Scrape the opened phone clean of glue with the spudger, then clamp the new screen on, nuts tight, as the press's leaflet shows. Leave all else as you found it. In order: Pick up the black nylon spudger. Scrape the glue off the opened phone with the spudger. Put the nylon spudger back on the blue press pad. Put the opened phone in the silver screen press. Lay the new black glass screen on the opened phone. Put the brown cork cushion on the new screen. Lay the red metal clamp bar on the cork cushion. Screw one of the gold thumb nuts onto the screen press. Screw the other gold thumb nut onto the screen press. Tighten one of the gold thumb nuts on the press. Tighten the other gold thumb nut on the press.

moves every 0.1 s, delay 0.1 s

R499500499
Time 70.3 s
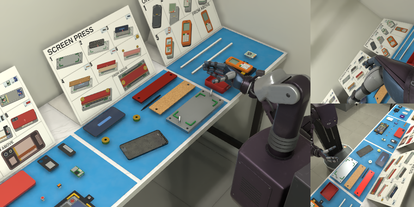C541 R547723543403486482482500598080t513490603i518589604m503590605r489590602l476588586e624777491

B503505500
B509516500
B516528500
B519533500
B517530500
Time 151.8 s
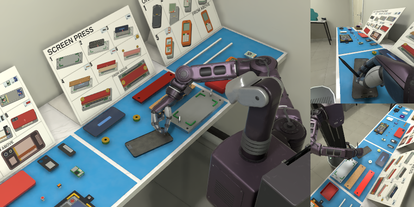C541 R507762513511579440401501484001t513532604i521547605m504546604r492534549l483532545e588715531

R504504490488492504500
R502502494494496502500e498514498
R501501497
hold
hold
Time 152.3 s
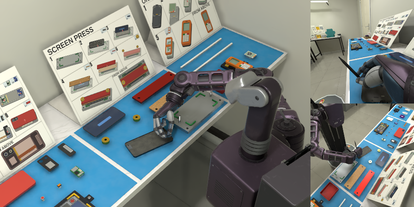C541 R509763509514568428404491473001t513532604i521547605m504546604r492534549l483532545e586724530

hold
R500503498500499499500
R500506498
R500507498
R500505499
R500503499
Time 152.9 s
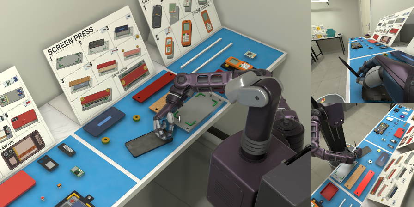C541 R509765508515568428404492472001t513532604i521547605m504546604r492534549l483532545e586725529

hold
hold
hold
hold
R499500499500501499500
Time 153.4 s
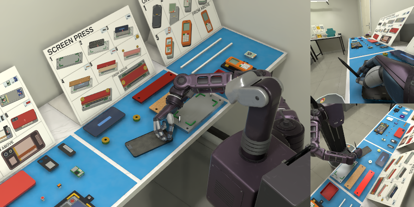C541 R509766508515568428404492472001t513532604i521547605m504546604r492534549l483532545e586726529

R499501500500502498500
hold
R499500501
R497500504
R494500508
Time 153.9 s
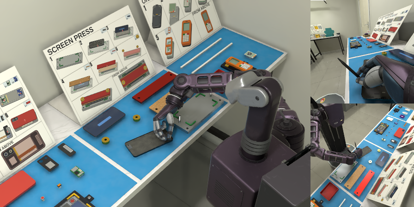C541 R509766509515567428404494474001t513532604i521547605m504546604r492534549l483532545e586726529

R493500511
R493500511
R495500506
hold
hold
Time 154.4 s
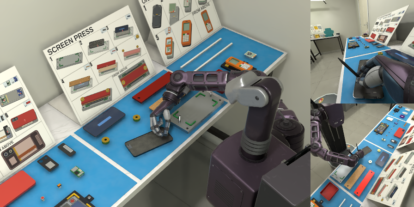C541 R506766513515567428404494474001t514532604i521547605m504545604r492534549l483532545e581726529

hold
hold
R516500488
R530501479501500501500e539497501
R526501482e531496501
hold
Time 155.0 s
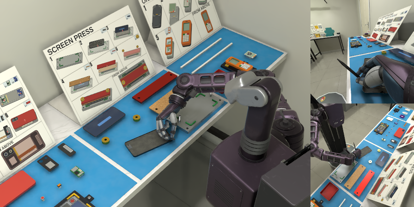C541 R513767509515568428404493474001t513532604i521547605m504546604r492534549l483532545e588726529

hold
R498499500
R499499502
R498500505
R495500509
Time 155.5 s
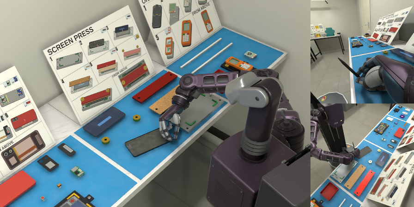C541 R514766509515568428404493474001t514532604i521547605m504545604r492534549l483532545e591725529

R492500511
R491500513
R491500513
R492500513
R492500513
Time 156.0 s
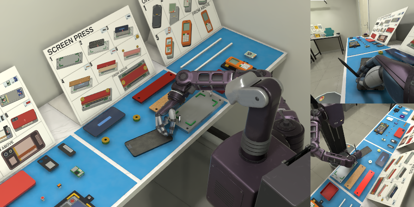C541 R510766515515568428404493474001t514532604i521547605m504545604r492534549l483532545e586726529

R492501513
R491500512
R494500507
hold
hold
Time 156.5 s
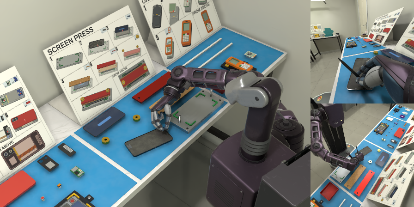C541 R507767521515568428404493474001t514532604i521547605m504545604r492534549l483532545e579727529

R500500499
hold
hold
R507499487
R514499475499500500500e524496503
R519499467
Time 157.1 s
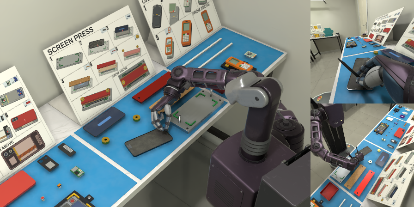C541 R507767519515568428404493474001t514532604i521547605m504545604r492534549l483532545e580727529

R518500468
R511500479
hold
R499500502
R497500506
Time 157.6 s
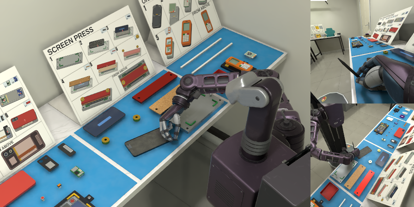C541 R514766508515568428404493474001t514532604i521547605m504545604r492534549l483532545e591725529

R495500509
R493500511
R491501513
R491501513
R491500513
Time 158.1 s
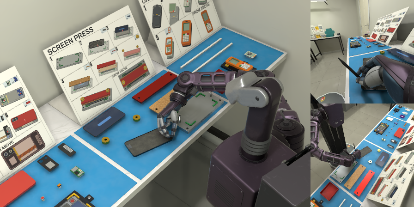C541 R512766513515567428404493474001t514532604i521547605m504545604r492534549l483532545e587726529

R492500513
R492500513
R492500511
R494500507
hold
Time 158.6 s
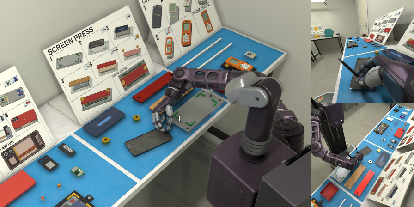C541 R508767520515567427404493474001t514532604i521547605m504545604r492534549l483532545e580727529

hold
hold
hold
R495492500506500502500e501490502
R490486502513501504500e505481503
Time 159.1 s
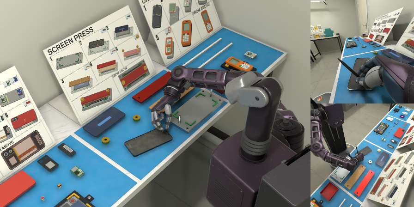C541 R507767521515568428404493474001t514532604i521547605m504545604r492534549l483532545e579727529

R483488503521502507500
R480495504526503508500
R477500505528504509500
R477501505529504510500
R477502504529504510500e503482501
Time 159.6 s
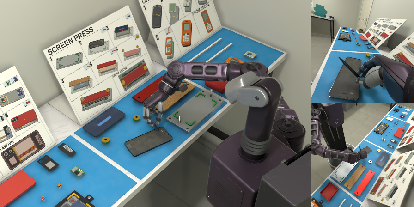C541 R498764524502591459404491475001t513532604i521547605m504546604r492534549l483532545e580719530

R478502504528504510500e499480501
R481502503524503508500
R485502502519502506500
R490500501513501505500
R494500500507501503500
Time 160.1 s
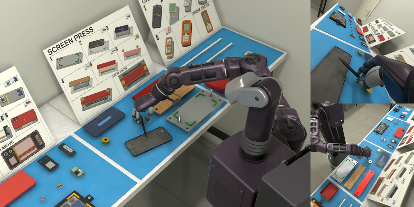C541 R488766528488599498404488475001t513532604i521547605m504546604r492534549l483532545e579711530

hold
R499500499501500500500
hold
hold
R509493494491499496500
R519487488481498493500
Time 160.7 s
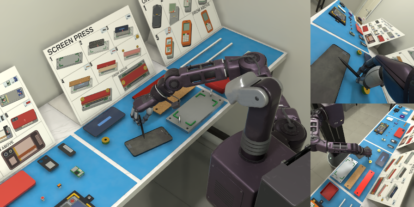C541 R487766528486599503404487475001t513532604i521547605m504546604r492534549l483532545e579709530

R526488484475496492500
R527493482474496492500
R528498481473496491500
R528500480474496491500e510513500
R528502480474496491500e511514499
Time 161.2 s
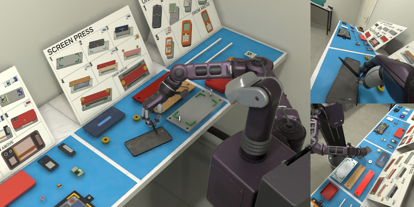C541 R499762520500594465404490474001t513532604i521547605m504546604r492534549l483532545e585715531

R528503481474496491500e509514499
R524504484477496492500
R519505487482497494500
R511504491489498496500
R506503494494499498500
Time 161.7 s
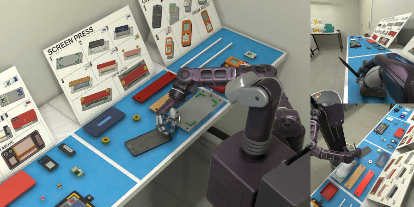C541 R512763511514572432404492472001t513532604i521547605m504546604r492534549l483532545e589722530

R502501497
R501500499499500499500
hold
hold
hold
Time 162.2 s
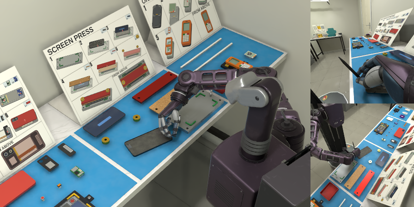C541 R513764510516568428404493472001t513532604i521547605m504546604r492534549l483532545e589723530

R499503498
R499506498500500501500
R499507498
R499506499
hold
R500501499
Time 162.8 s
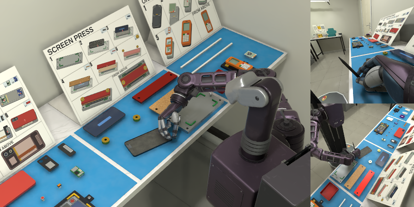C541 R513766510516568428404492472001t513532604i521547605m504546604r492534549l483532545e589725530

hold
hold
hold
R501500500
R502501500
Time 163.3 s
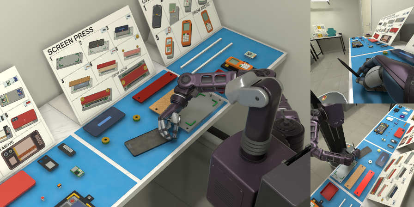C541 R513766510516568428404492472001t513532604i521547605m504546604r492534549l483532545e589725529

R501501500500499499500
hold
R499500502
R498500504
R496500508
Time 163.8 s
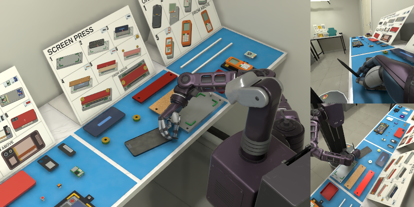C541 R514767511517568428405493471001t513532604i521547605m504546604r492534549l483532545e589725529

R494500510
R492500512
R491500512
R491500512
R492500512
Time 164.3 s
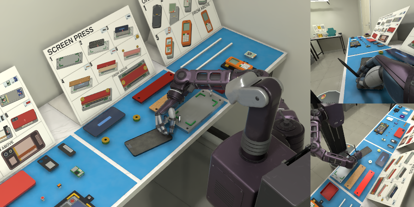C541 R510766516517568428405493471001t514532604i521547605m504545604r492534549l483532545e583726529

R492500512
R492500511
R495501507
hold
R500500499
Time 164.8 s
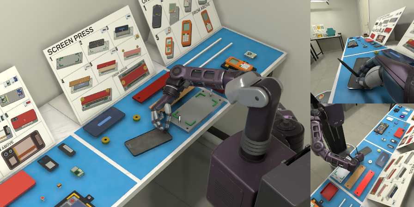C541 R507767522517568428405493471001t514532604i521547605m504545604r492534549l483532545e577726528

hold
hold
R508500483500501501500e519496503
R516501470e533496504
R515500474
hold
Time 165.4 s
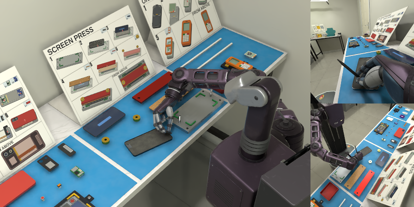C541 R510767516516568428404492471001t514532604i521547605m504545604r492534549l483532545e583725529

R499500499
hold
R499500502
R499500504
R496500507
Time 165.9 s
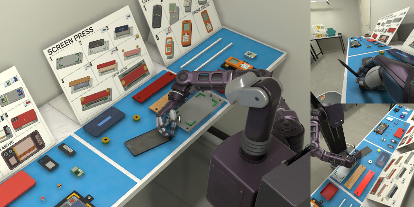C541 R511767514516568428404492472001t514532604i521547605m504545604r492534549l483532545e585725529

R494500508
R493500509
R494500509
R494500509
R494500508
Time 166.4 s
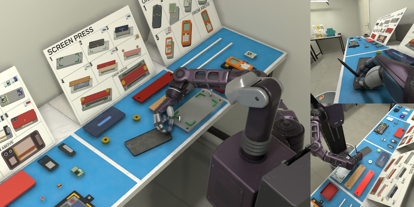C541 R509767519516568428404492472001t514532604i521547605m504545604r492534549l483532545e581726529

R495500505
hold
R499500500
hold
R500500499
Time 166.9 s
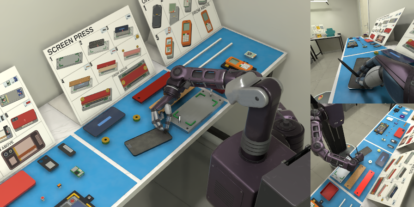C541 R507767521516568428404492472001t514532604i521547605m504545604r492534549l483532545e578726529

hold
hold
R499500501499499500500
R498500502499498501500
hold
